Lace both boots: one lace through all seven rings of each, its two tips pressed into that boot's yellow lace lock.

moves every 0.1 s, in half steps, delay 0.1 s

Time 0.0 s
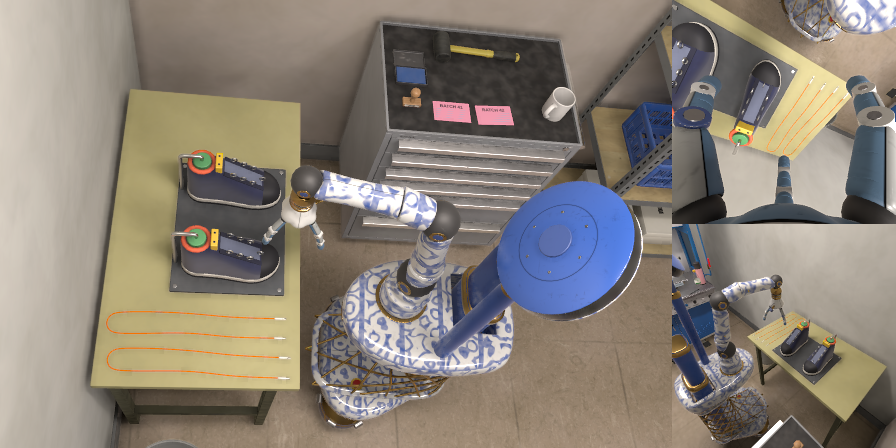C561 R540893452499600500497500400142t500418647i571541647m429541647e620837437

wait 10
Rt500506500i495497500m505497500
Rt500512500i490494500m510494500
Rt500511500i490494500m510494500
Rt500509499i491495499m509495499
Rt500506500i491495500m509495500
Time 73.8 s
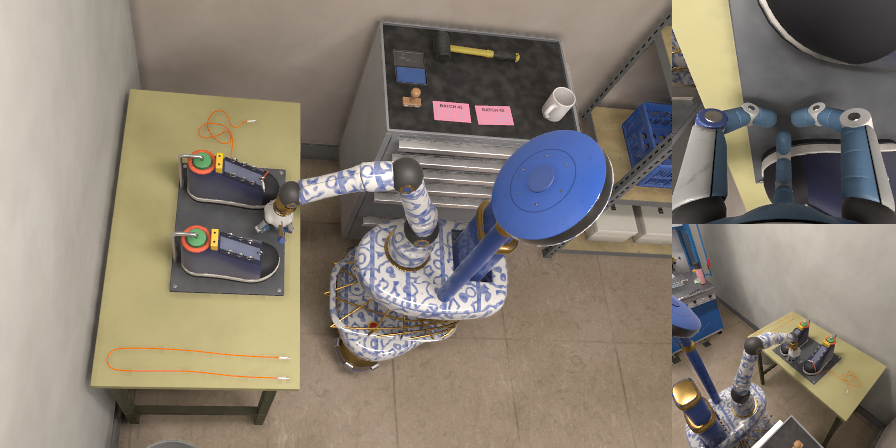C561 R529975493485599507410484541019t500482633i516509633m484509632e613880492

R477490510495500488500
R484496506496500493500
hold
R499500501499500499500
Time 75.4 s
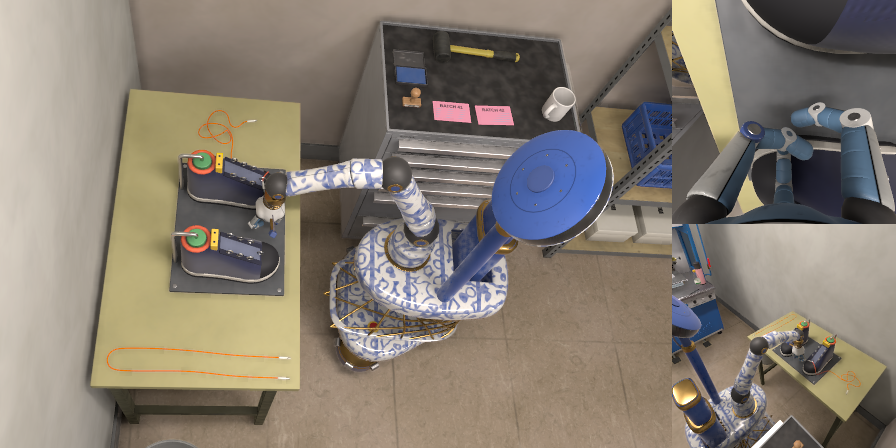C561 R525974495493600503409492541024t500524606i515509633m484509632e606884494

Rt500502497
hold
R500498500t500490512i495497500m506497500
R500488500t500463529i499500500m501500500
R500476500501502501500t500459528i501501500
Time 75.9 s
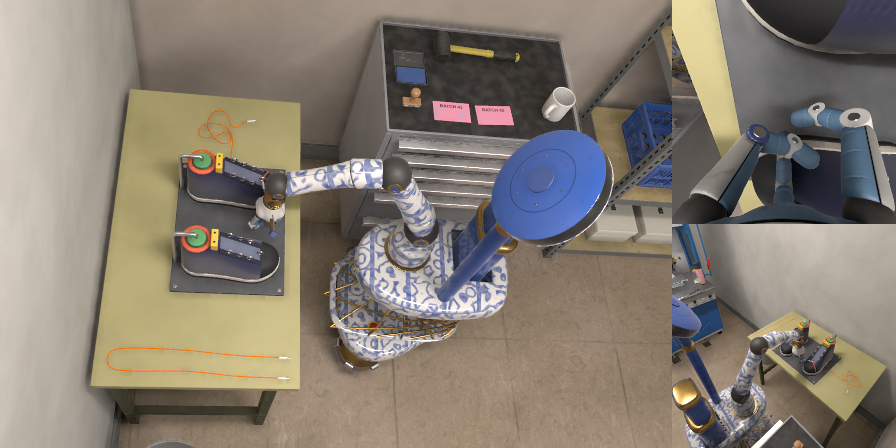C561 R525974495493600503409492541024t500526604i515508633m485508633e606884494

R506456500504508504500t500468518
R513434502505518509500t500483506m498501500
R521422505505534517500
R523422514506548524500
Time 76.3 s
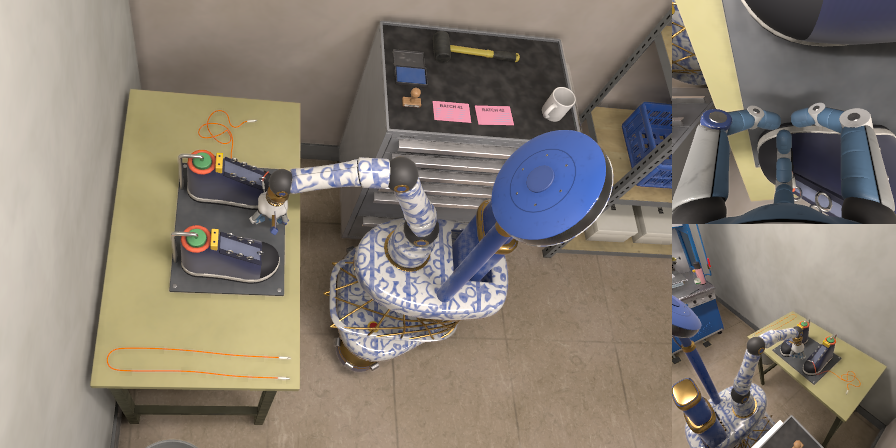C561 R526964495489599506412488547016t500486632i515509633m485509632e611881493

R514442530506556530500
R502468550503558533500
R492490565500558535500
R487502572498558540500
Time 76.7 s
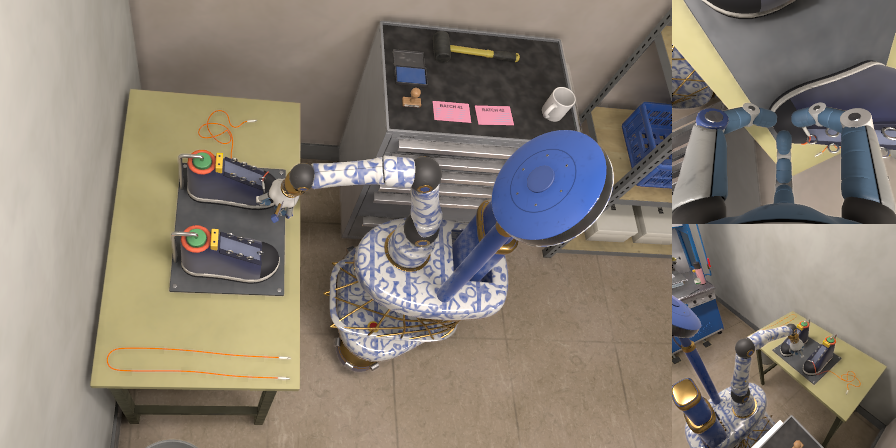C561 R529952502473595517442470576019t500483633i516509633m485509633e625876491

R484506572495554539500
R484508566494548538500
R488506552494536529500
R493504534496522520500
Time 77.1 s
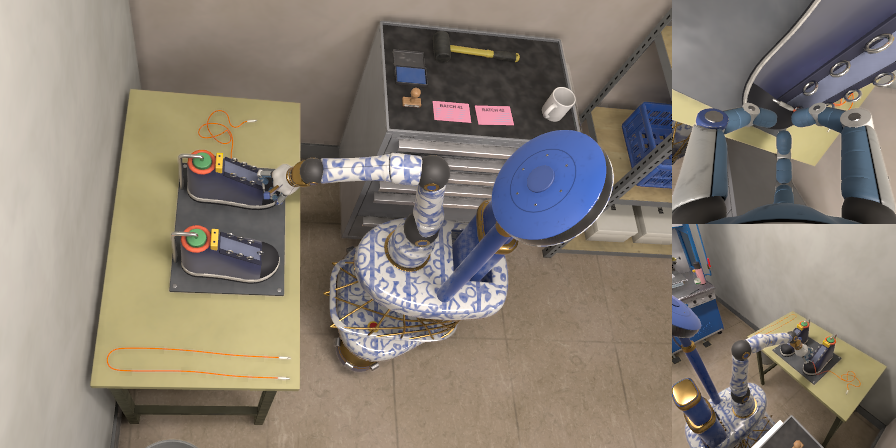C561 R525952518456585528487463592019t500483633i516509633m485509633e630875492

R498502515498510510500
hold
hold
hold
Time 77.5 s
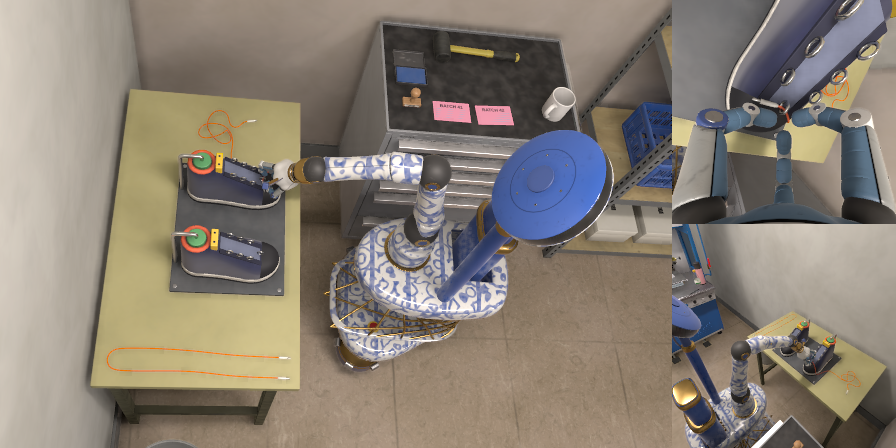C561 R524952522451582531500465594019t500483633i516509633m485509633e631875493

Rt500508507
Rt500514501
Rt500520491
Rt500522486
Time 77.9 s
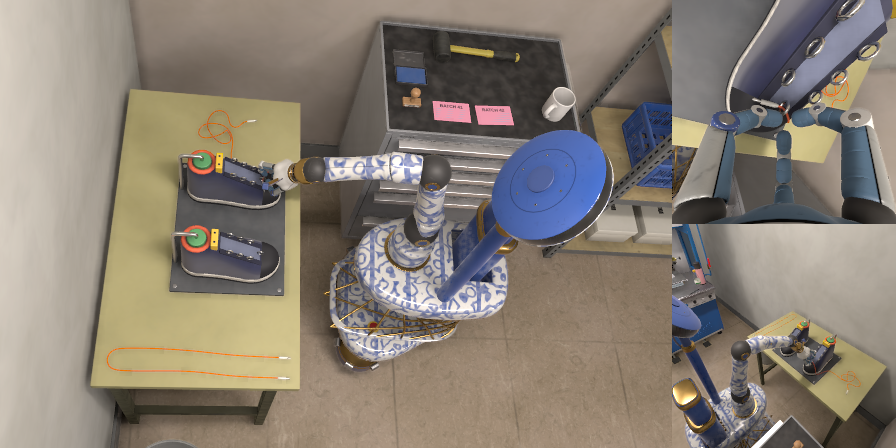C561 R524953522451582531500464593013t500492636i516509633m485509633e631875493

R499500501t500521484
Rt500518483
R500500500t500517481
Rt500513483
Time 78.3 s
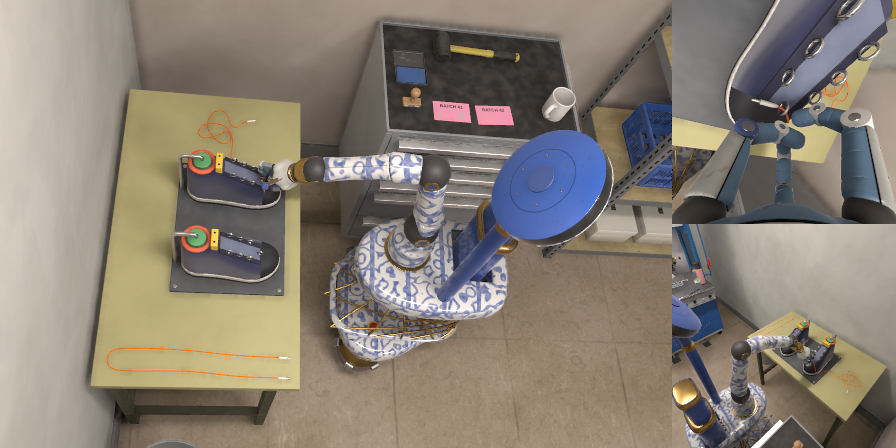C561 R524953522451582531500464593020t500518615i516509633m485509633e630875493

hold
hold
R500504497499500499500
R499508493496500498500
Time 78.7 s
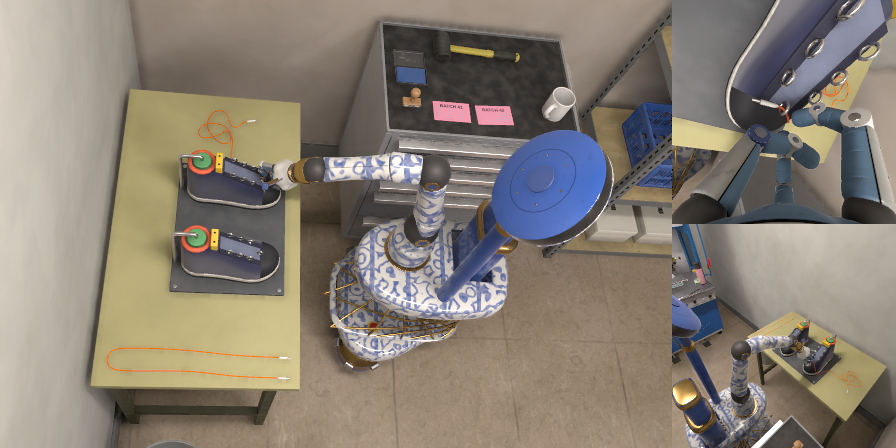C561 R524953522451582531500465593026t500528602i516509633m485509633e630875493

R496516487492500497500
R494522484489500494500t500500501
R492522486490498495500
R492522488492498497500
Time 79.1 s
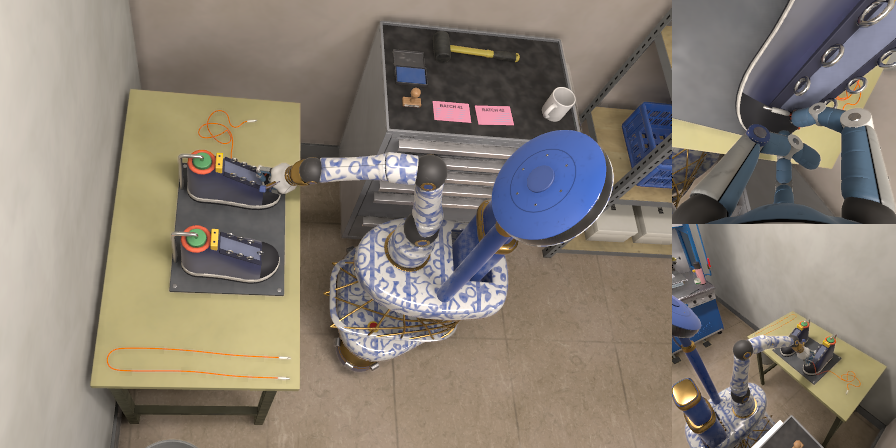C561 R523957519454585526499470596027t500529602i516509633m485509633e628876493

R493520495
R492516500t500500499
R494512500t500499498
R496506501
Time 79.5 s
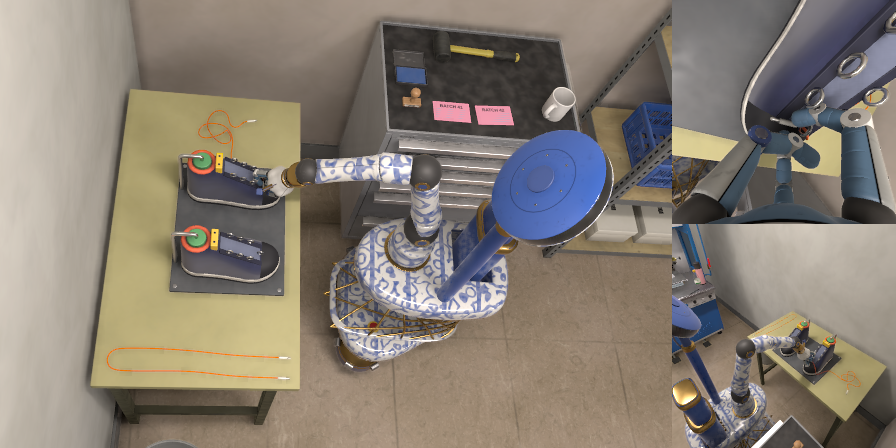C561 R521961518455586523498473596027t500528602i516509633m485509633e624876493

R499502501t500500499
hold
Rt500500501
Rt500500501
Rt500500502i492495502m508496502
hold
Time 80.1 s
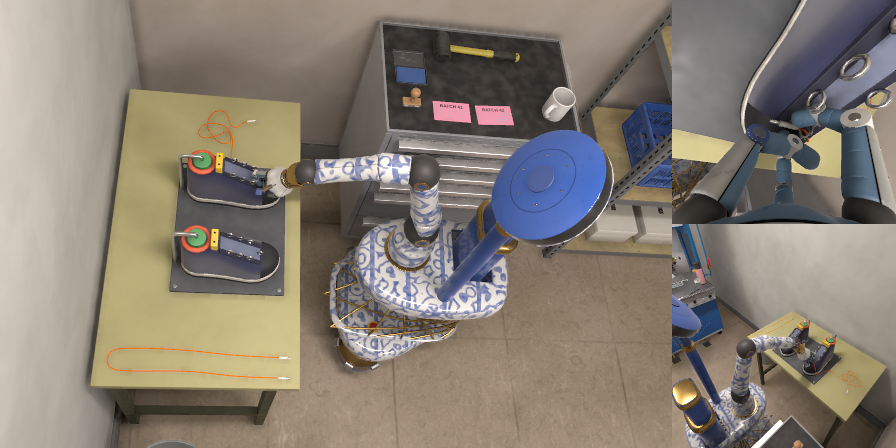C561 R521961518455586523498473596026t500528601i515509633m485509632e624877493

Rm508495502
R500502500499500499500t500500498m508495501
Rm508494499
R497504500i498500499
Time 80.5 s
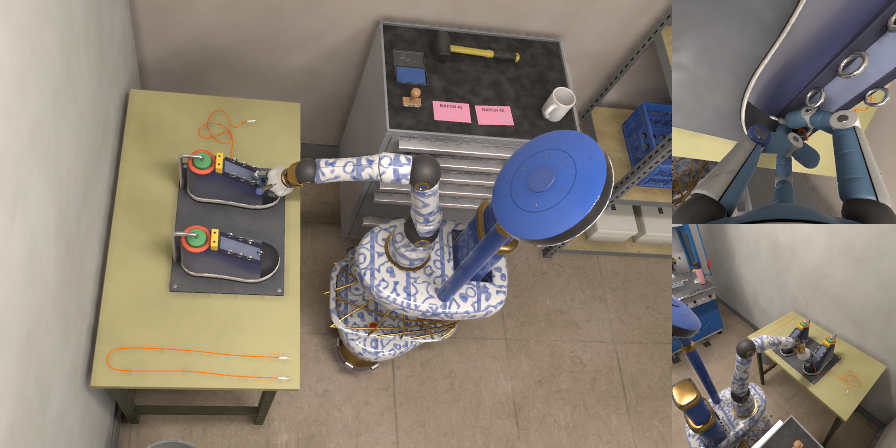C561 R521961518455586523498474596015t500528602i510505635m493504635e624877493

Ri497500499
Rm505498499
Rt500500501
Rm504499499
Rt500500502i496500498
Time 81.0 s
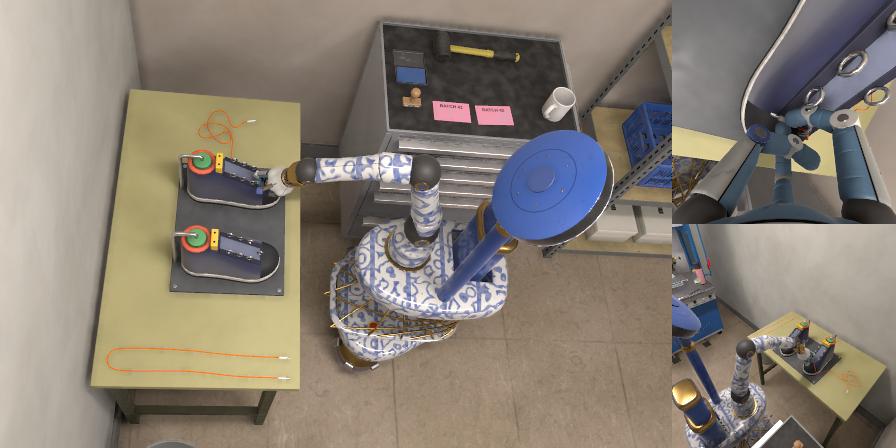C561 R522961518455586523498474596014t500528601i511504635m494502636e624877493

hold
hold
R497502497
hold
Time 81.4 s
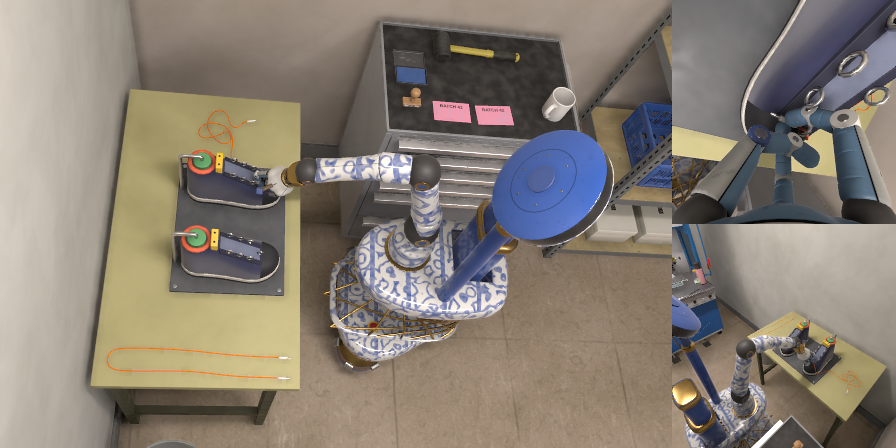C561 R522961518455586523498474596014t500528603i511504635m495502635e624877493

R499502499
hold
hold
hold
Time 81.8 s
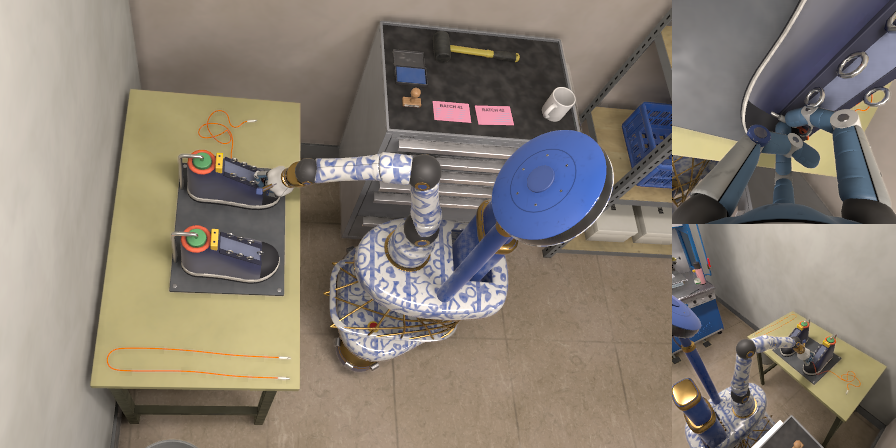C561 R521961518455586523498474596014t500528603i511504635m495502636e624876493

hold
Ri489496497m513493490
Ri488496496m514493488
hold
Rt500500498i490498496m514497489
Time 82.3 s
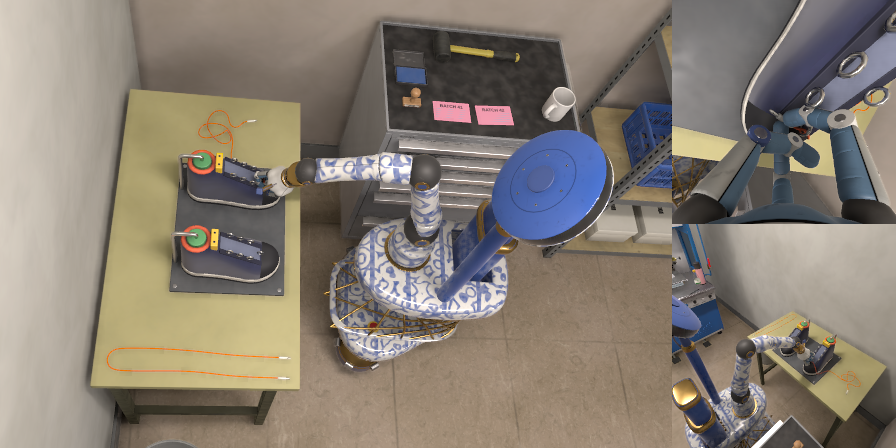C561 R521961518455586523498474596013t500528603i509502635m494499635e624876493

hold
hold
Rm515498489
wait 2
R500500494
R502500490
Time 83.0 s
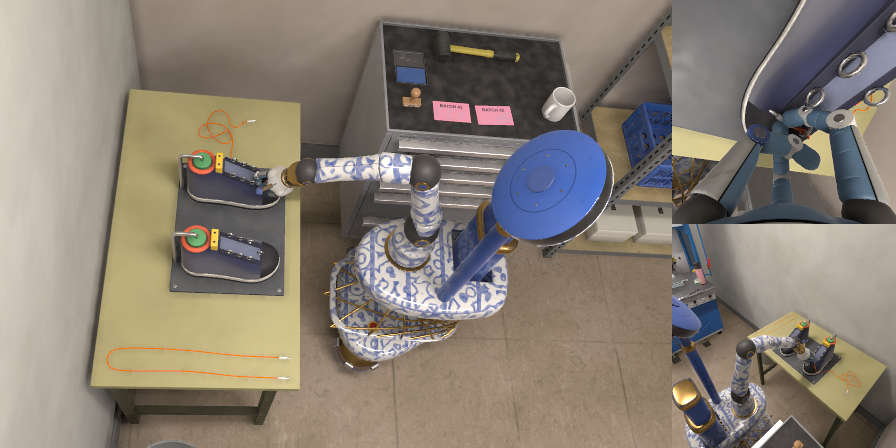C561 R521961518455586523498474596013t500528601i509502635m494499635e624876493

R507496478
R513492461503496497500
R519490444507480490500
R524494437511464479500
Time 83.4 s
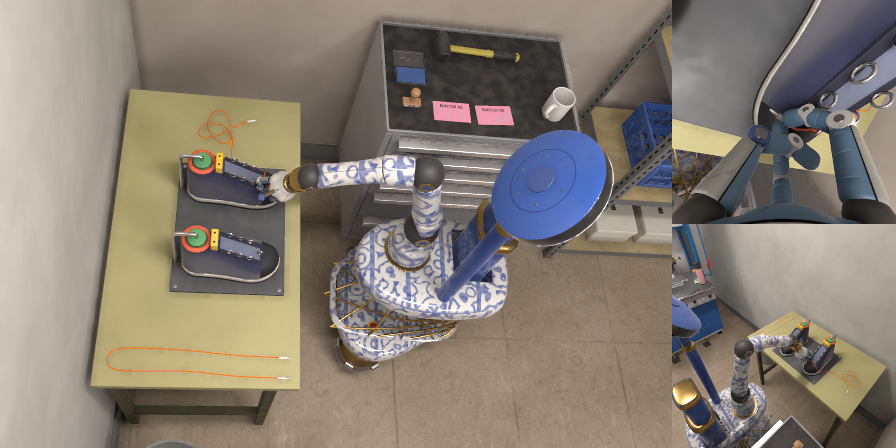C561 R524960512456587523495472596013t500528601i509502636m494499635e626876492

R530504432515442470500
R531518428517424463500
R534534431514416460500
R533548435513416461500
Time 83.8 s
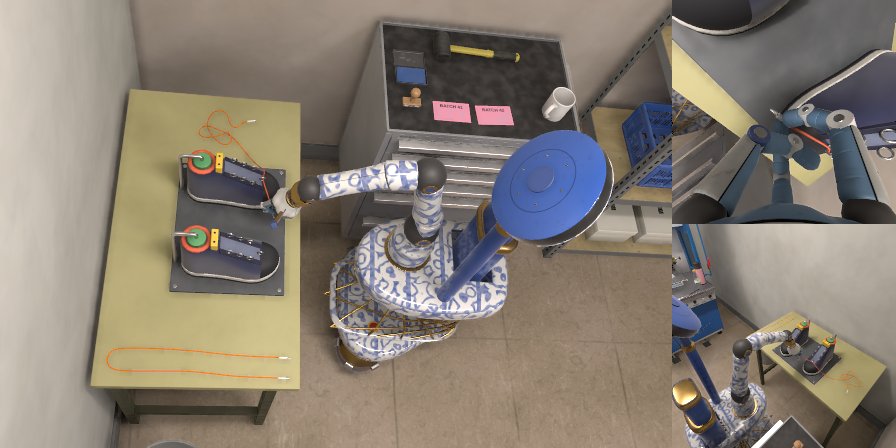C561 R531962496468593515445468578013t500528601i509502636m494499635e627876491

R529558446507430469500
R523562463502450479500
R502554493500472489500
R481540518e463514513
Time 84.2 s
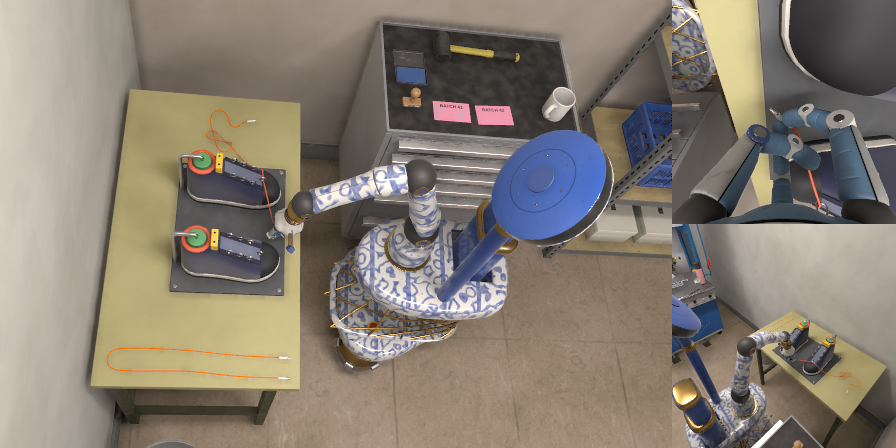C561 R536975486482598509412479542013t500528601i509502636m494499635e621877490

R472530531
R473520533
R482512522
R491508511
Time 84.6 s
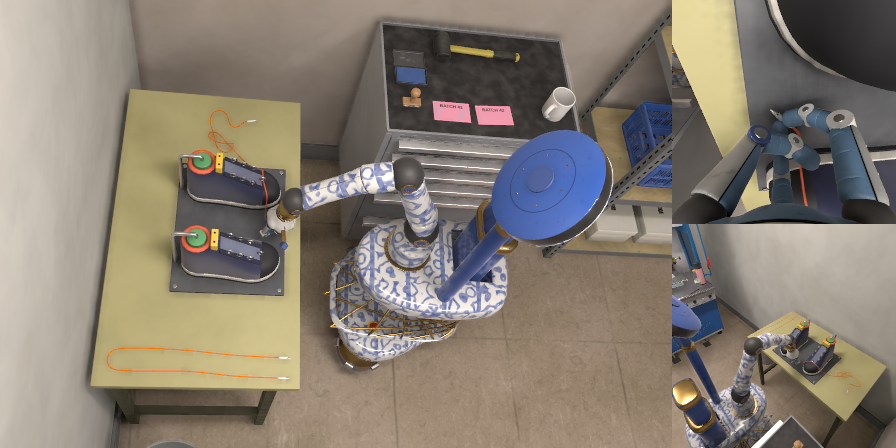C561 R531981492482598509411480540013t500528601i509502636m494498635e613880492

R497504503500500500500
hold
hold
Ri495500498m507499495
Ri499500500m500500501
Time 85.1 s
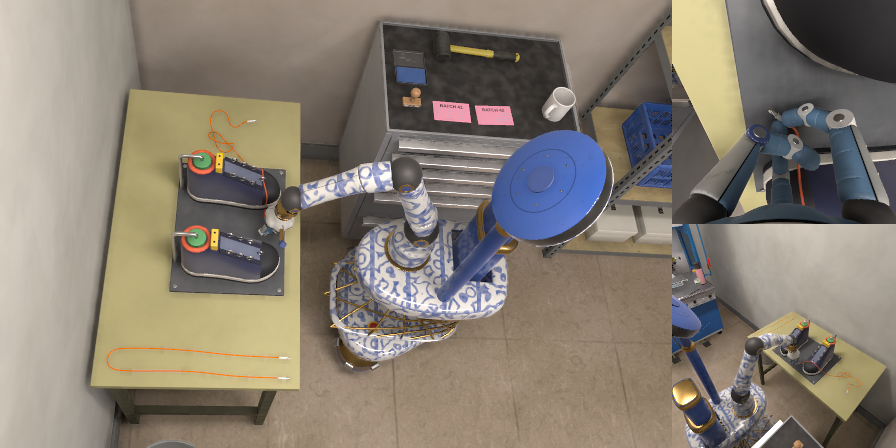C561 R530981493482598508411481540013t500528601i509501635m494497634e612881493

Rt500499500i501501500m499501500
R501502501t500498501i501501500m499502500
R501496501t500497501i502502500m498502500
R499488501t500495504i502502500m497503500
